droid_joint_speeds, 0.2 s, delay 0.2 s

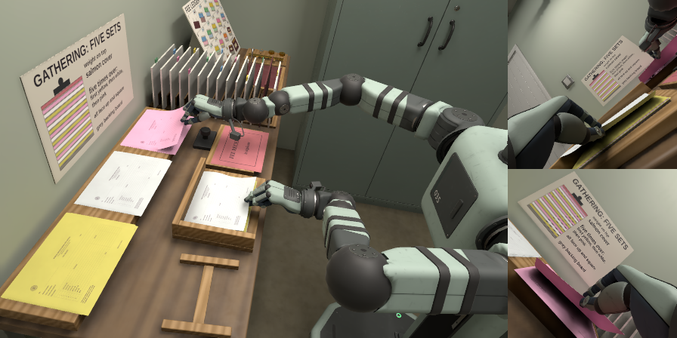R joints 89 40 83 73 3 32 -83, 769 -226 79, 70 2 -71, 71 1 70, 0, tips 12 33 105, 14 43 106, 5 37 57, -8 34 51. L joints 94 19 65 118 3 102 -56, 543 11 47, 78 -2 -62, -62 -14 -77, 0, tips 12 -33 105, 14 -44 106, 5 -37 58, -8 -35 51. Torso joints 610. Base. Camera 513 591 610, 4 -78 -63, -98 -14 11

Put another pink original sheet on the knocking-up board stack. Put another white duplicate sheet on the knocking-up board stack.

[0.00, 0.01, -0.01, 0.02, -0.03, 0.01, -0.02, 1.00, 0.000, 0.000, 0.000, 0.000, 0.000, 0.000, 0.000, 0.000, 0.000, 0.000, 0.000, 0.000, -0.79, 0.27, 1.09, 0.01, -0.09, -0.32, -1.34, 1.00, 0.000, 0.041, 0.002, -0.007, -0.042, 0.002, 0.000, 0.000, 0.013, 0.000, 0.003, 0.013, 0.000, 0.000, 0.000, 0.00]
